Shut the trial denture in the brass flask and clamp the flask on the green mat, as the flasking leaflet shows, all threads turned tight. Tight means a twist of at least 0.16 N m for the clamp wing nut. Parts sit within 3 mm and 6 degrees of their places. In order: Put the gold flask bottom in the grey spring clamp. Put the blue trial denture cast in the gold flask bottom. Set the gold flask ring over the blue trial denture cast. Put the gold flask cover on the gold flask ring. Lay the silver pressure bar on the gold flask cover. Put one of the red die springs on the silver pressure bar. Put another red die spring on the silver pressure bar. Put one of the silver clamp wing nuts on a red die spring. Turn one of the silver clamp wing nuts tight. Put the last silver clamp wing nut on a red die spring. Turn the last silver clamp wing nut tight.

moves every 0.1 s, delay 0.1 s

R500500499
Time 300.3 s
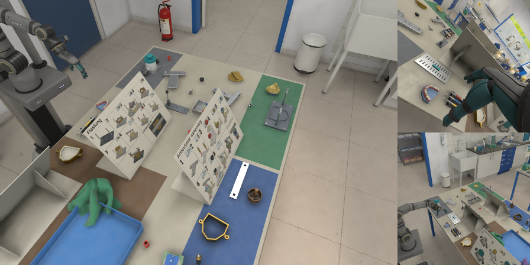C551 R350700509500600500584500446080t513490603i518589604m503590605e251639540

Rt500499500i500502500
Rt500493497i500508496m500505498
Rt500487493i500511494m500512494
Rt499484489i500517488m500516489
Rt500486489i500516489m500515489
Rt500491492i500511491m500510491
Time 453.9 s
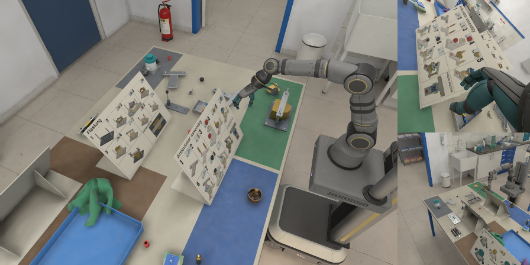C551 R549709455500600500402500479042t513512605i517567605m503567606e638645422

B502534499
B502542498
B503550498
B503557498
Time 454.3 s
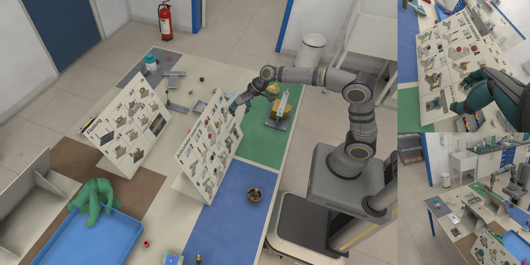C551 R542709441500600500402500480042t513512605i517567605m503567606e631645407

B503562498
B503566497
B504570497
B504573497
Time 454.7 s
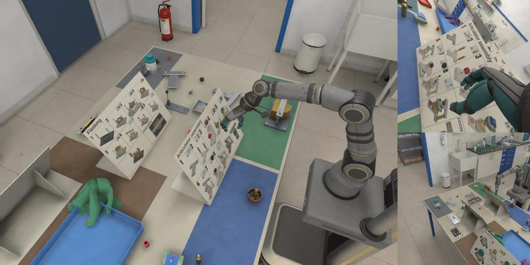C551 R531709418500600500402500480042t513512605i517567605m503567606e619645383

B504575497
B504575497
B504574497
B504572497
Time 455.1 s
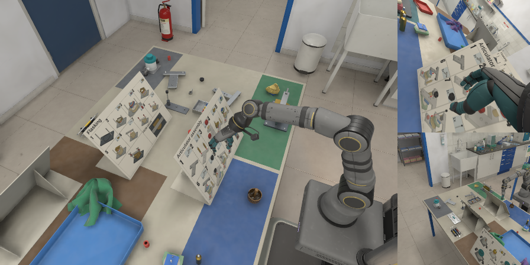C551 R518709391500600500402500481042t513512605i517567605m503567606e606645356

B504569497
B504564497
B503559498
B503553498
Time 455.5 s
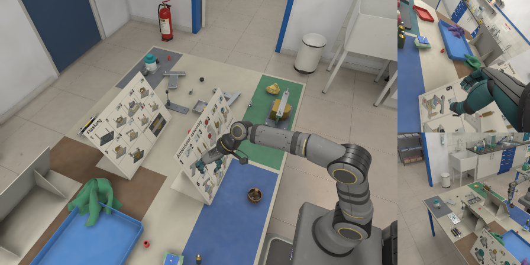C551 R506709368500600500402500482042t513512605i517567605m503567606e594645332

B503547498
B502539498
B501531499
B501522499
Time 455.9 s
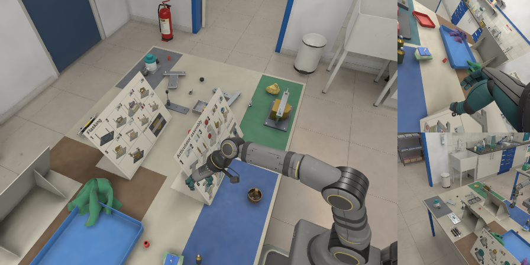C551 R499709353500600500402500483042t513512605i517567605m503567606e587645318

B501513500
hold
hold
hold
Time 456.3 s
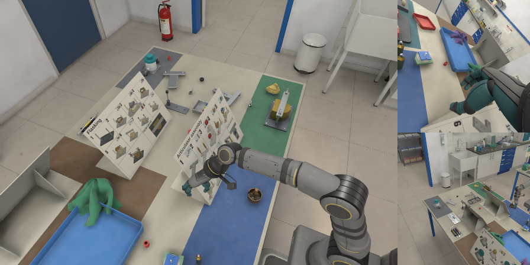C551 R497709351500600500402500483042t513512605i517567605m503567606e585645315

hold
R488505496t500502500i500498500m500498500
R475510491t500503500
R459516483500501500500t501510499i500494499m500496499
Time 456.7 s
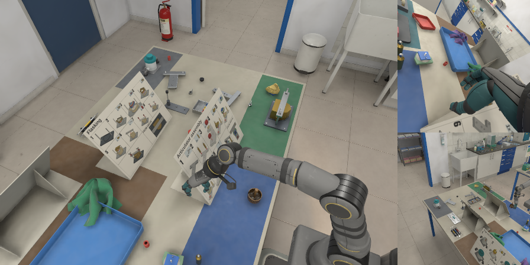C551 R494710350500600500402500483040t513513605i517566605m503566606e583646315

R450520477t500502500i500499500m500499500
R445521473t500507499i500495500m500496500
R444522470500502501500t499497500i501501500m501500500
R444522468
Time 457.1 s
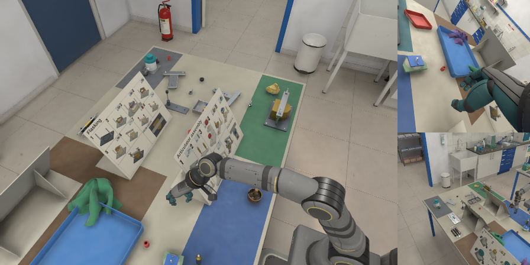C551 R478717342501600500401501484030t513519604i517562605m503563605e572653316

R445522465i500502500m500501500
R446522463500501501500
R447522462t500499500
R451523462500502501500
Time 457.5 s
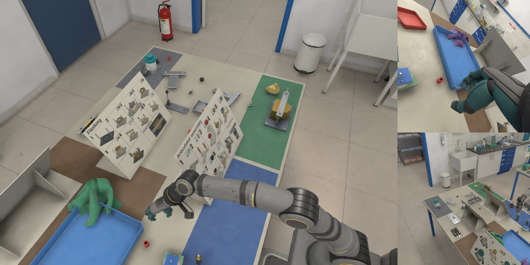C551 R461724331501600500401501485036t512515604i518564605m503564605e559664313

R456525464500502501500
R469528472500503501500
R480530482500503501500
R491531492
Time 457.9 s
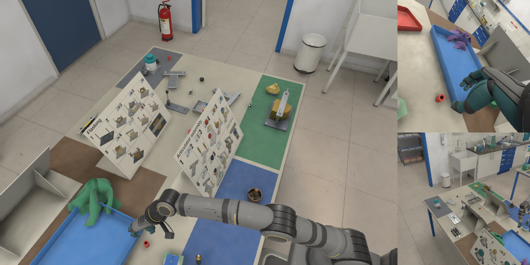C551 R449732321501600500401501488036t512515604i517564605m503564605e550676310

R496528498
R499520500
hold
hold
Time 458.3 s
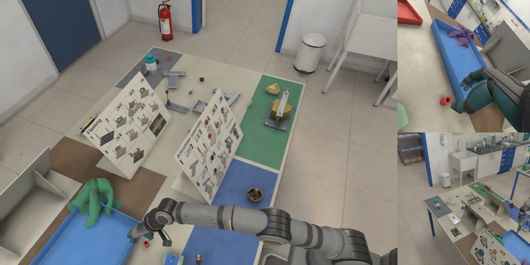C551 R448740320500600500401500489036t512515604i517564605m503564605e549679309

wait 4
R501499501
hold
hold
R501499501
hold
hold
R501510501
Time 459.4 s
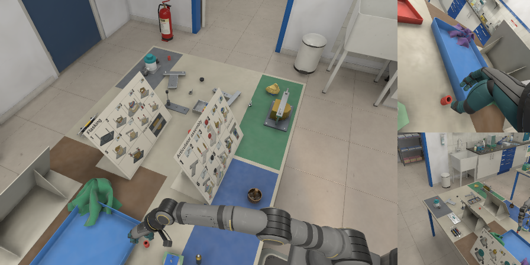C551 R448740320500600500401500489036t512515604i517564605m503564605e549679309

R501521502
R501529502
R501528502500501500500
R501524501
